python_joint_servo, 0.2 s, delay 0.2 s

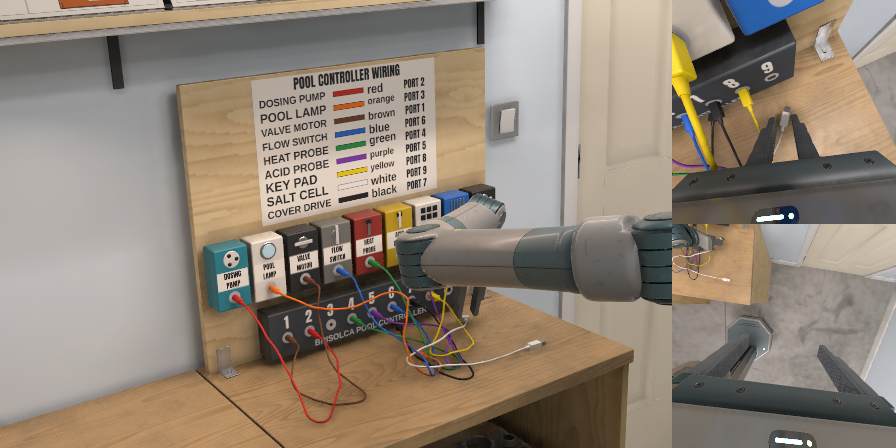R joints -9 135 43 93 -41 108 -147, 424 -379 560, 0 0 -100, 0 -100 0, 128. L joints 78 17 -87 79 63 -74 50, 757 27 34, 34 -9 -94, -26 -97 0, 28. Torso joints 668. Base. Camera -643 1184 783, 82 -49 -29, -53 -85 -5
right.servo_j([-0.163, 2.350, 0.743, 1.630, -0.722, 1.888, -2.565])
right.gripper.move(0.128)
left.servo_j([1.364, 0.297, -1.514, 1.387, 1.098, -1.290, 0.869])
left.gripper.move(0.028)
torso.move(0.668)
base.move(0.000, 0.000, 0.000)

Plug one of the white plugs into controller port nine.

left.servo_j([1.336, 0.315, -1.513, 1.365, 1.116, -1.204, 0.684])
